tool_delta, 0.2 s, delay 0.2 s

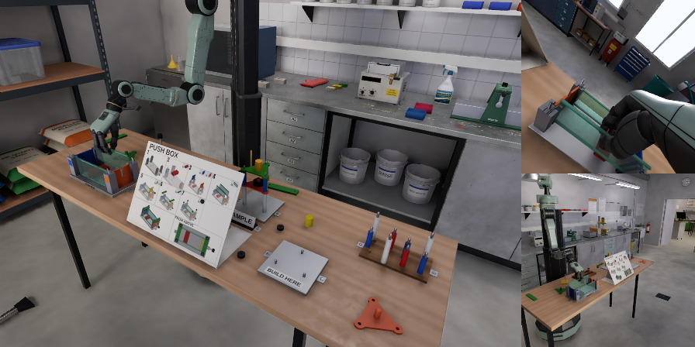R -627 607 1252, -3 100 0, -53 -1 -85, 1, tips 19 45 149, 31 66 150, 9 65 150, -13 51 67. Base. Camera 734, 1 49 87, 100 -2 0

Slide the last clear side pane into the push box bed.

R501499529500500500499t501512496i499495498m499493497r500499501 B500500500
